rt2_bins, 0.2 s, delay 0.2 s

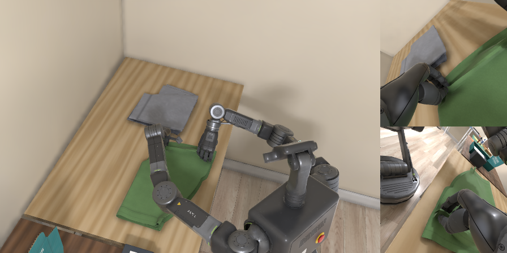R 530 -97 17, 0 0 -100, -56 83 0, 1, tips 17 44 121, 21 59 125, 4 59 124, -13 56 122, -28 57 109. L 703 29 18, 1 -1 -100, -56 83 -1, 0, tips 16 -48 121, 22 -58 126, 4 -54 124, -13 -50 122, -28 -52 109. Base. Camera -198 788 1424, 48 -49 -73, -64 -76 9

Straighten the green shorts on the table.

0 129 127 130 130 129 128 255 126 116 135 128 135 131 128 131 129 128 130 128 128 130 128 128 128 128 128 128 128 254 128 128 128 128 128 128 128 128 128 128 128 128 128 128 128 128 128 128
